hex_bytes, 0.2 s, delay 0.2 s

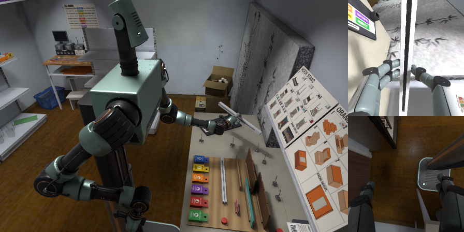R -223 917 501, -35 93 -8, 4 10 99, 126, tips 0 -75 146, 12 74 147, -12 74 147. L 409 848 1251, 69 20 70, 31 -95 -4, 16, tips 0 16 144, 12 -17 146, -12 -17 146. Base. Camera 1878, -2 55 84, 100 3 0

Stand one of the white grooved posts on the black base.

8057FC8048008008000008008008008008008008008008008038047F7800800800FDF8008008008008008008008008007E7AED804
